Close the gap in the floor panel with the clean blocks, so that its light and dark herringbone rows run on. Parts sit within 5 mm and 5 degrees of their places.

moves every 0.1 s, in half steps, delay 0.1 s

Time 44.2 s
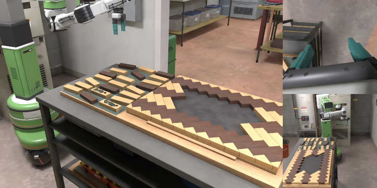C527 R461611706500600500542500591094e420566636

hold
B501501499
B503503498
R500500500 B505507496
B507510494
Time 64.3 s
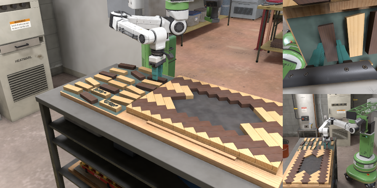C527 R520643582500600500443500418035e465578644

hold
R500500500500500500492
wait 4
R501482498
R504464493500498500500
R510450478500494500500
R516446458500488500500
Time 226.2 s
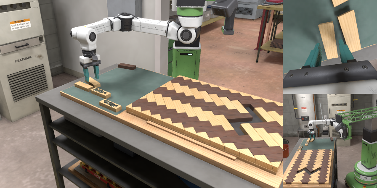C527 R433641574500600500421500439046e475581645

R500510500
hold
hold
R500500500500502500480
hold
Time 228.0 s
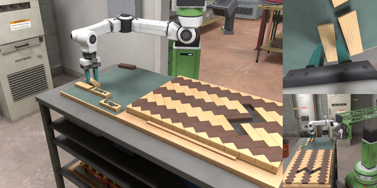C527 R433643574500600500420500440034e475583645

hold
R503484499
R507464495
R520448484500502500500
R537446470498504499500
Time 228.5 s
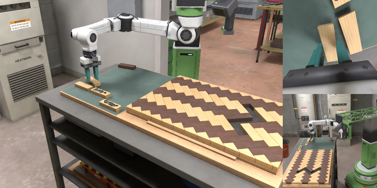C527 R434640574500600500420500440034e475581645

R558456456500506500500
R572468446500508500500
R584482436500508500500
R589492432500508500500
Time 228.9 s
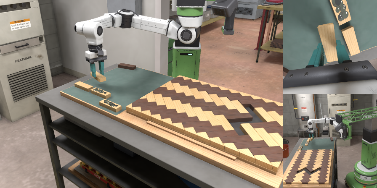C527 R445631565499600500418499443034e476575642

R591496431499508497500
R591496431499510497500
R590496430500510500500
R590496430500508500500
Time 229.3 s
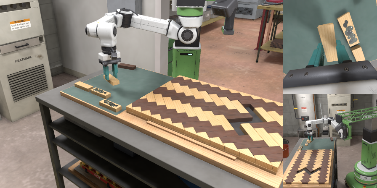C527 R463630551500600500414500448034e474573633

R591496431500508500500
R591498431498510499500
R591498431498510499500
R589498432500510500500
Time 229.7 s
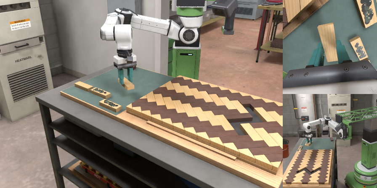C527 R482629537500600500411500454034e474570619

R589498432500508500500
R589498432500508500500
R590498430500508500500
R591498431500510500500
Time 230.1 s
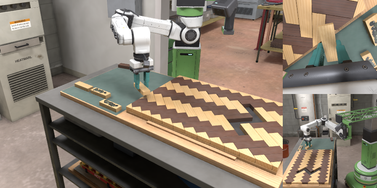C527 R501629523500600500408500460034e476569602

R591500431498510499500
R589500432498510499500
R590500430500508500500
R590500430500508500500
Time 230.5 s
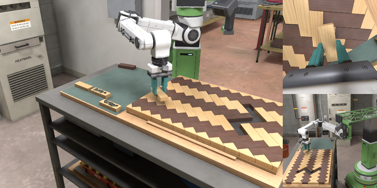C527 R520629509500600500406500467034e483568582

R591500431498510499500
R589500432498510499500
R589500432500508500500
R591502433500508500500
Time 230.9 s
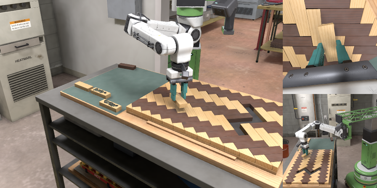C527 R539629494500600500404500473034e494568564

R591502433497510501500
R590502430497510501500
R590502430500508500500
R591504431500508500500
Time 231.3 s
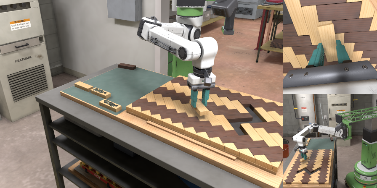C527 R558630480500600500402500480034e510569548

R591504433498510499500
R588502434498510499500
R578508440499508502500
R566512449499506502500
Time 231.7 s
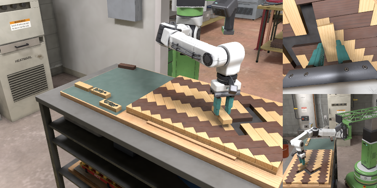C527 R577631466500600501401500486034e532573535

R544516465
R525514479498502499500
R510510490
hold
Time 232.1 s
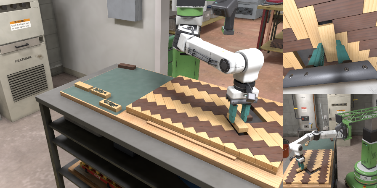C527 R587634458500600500401500489034e547577530

hold
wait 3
R499496502
hold
hold
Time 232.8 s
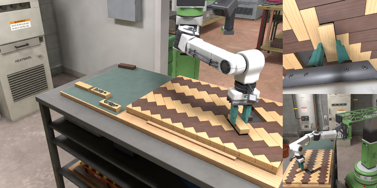C527 R588634458500600500401500489034e547577530

hold
R498502499500502500500
R499504497
R501508498
R500510500
